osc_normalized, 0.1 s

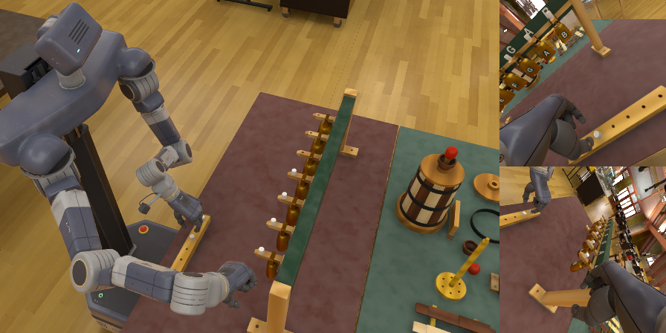R 638 -301 305, 34 1 -94, -3 100 0, 18, tips 15 24 125, 15 70 125, 6 43 74, -10 40 66, -22 39 60. L 364 -58 99, 0 0 -100, -100 1 0, 15, tips 15 -26 124, 15 -68 125, 7 -44 74, -10 -40 66, -22 -40 59. Base. Camera 815 -703 1256, -24 62 -75, 93 36 0

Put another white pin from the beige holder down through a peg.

[0.000, 0.000, 0.000, 0.000, 0.000, 0.000, 0.63, 0.000, 0.000, 0.000, 0.000, 0.000, 0.000, 0.000, 0.000, 0.000, 0.000, 0.000, 0.000, 0.000, 0.000, 0.000, -0.001, -0.001, -0.073, 0.001, 0.002, 0.007, 0.68, 0.000, 0.000, 0.000, 0.000, 0.000, 0.000, 0.000, 0.000, 0.000, 0.000, 0.000, 0.000, 0.000, 0.000, 0.000, 0.000, 0.000, 0.000]
